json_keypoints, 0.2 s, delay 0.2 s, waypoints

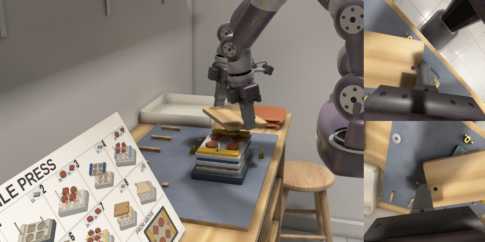R 455 -168 147, 11 7 -99, -58 82 -1, 0. L 330 5 146, -18 -11 -98, -58 81 2, 0. Base. Camera 151 1191 548, 29 -91 -31, -95 -30 -1
{"right": {"points": [441.1, -176.7, 265.9, 460.5, -176.6, 147.1, 448.9, -160.3, 146.9]}, "left": {"points": [351.1, 17.6, 263.6, 323.9, 12.8, 146.4, 335.6, -3.5, 146.1]}, "base": [0.0, 0.0, 0.000]}

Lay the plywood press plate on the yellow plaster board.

{"right": {"points": [397.1, -133.5, 266.1, 413.1, -139.4, 146.9, 409.3, -119.8, 147.1]}, "left": {"points": [395.4, 73.8, 263.9, 370.2, 80.1, 146.3, 374.2, 60.3, 146.1]}, "base": [-0.2, -0.1, 0.000]}
